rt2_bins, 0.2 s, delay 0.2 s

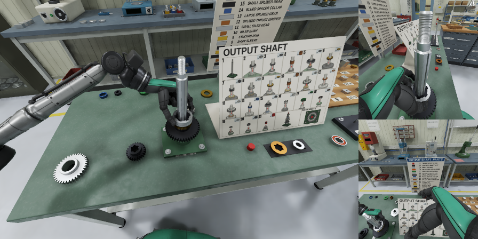R 502 -258 461, 0 61 -79, 100 0 0, 96, tips 15 -12 123, 21 106 124, 4 106 125, -13 107 122, -28 104 102. L 473 40 128, -43 -42 -80, -70 71 0, 35, tips 16 -12 125, 15 -81 125, 6 -45 63, -10 -43 56, -22 -42 51. Base. Camera 193 10 430, 66 9 -75, 11 -99 -3

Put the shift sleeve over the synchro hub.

0 128 128 128 128 128 128 0 128 128 128 128 128 128 128 128 128 128 128 128 128 128 128 128 129 124 128 128 128 202 128 128 128 128 128 128 128 128 128 128 128 128 128 128 128 128 128 128
